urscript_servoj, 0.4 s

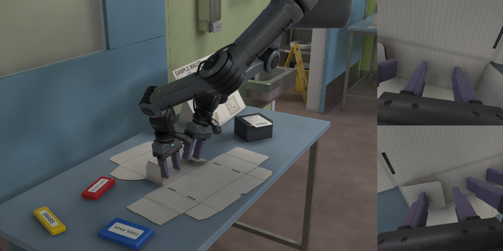R joints 10 7 -54 81 -11 -65 104, 386 51 887, 27 15 -95, 57 77 29, 48. L joints 43 20 -71 58 -64 -27 75, 450 131 869, -8 -12 -99, 60 79 -14, 48. Torso joints 658. Base. Camera 252 1482 1574, 9 -92 -37, -100 -9 -2
servoj([0.1740, 0.1235, -0.9458, 1.4220, -0.1860, -1.1296, 1.8069]) # right
rq_move(125) # right
servoj([0.7456, 0.3447, -1.2433, 1.0038, -1.1197, -0.4732, 1.3153]) # left
rq_move(125) # left
set_torso([0.658])
set_base([0.000, 0.000, 0.0000])

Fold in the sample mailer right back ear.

servoj([0.1748, 0.1311, -0.9657, 1.4049, -0.1600, -1.0879, 1.8038]) # right
rq_move(126) # right
servoj([0.7380, 0.3408, -1.2434, 0.9900, -1.1116, -0.4555, 1.3016]) # left
set_base([0.000, 0.000, -0.0001])
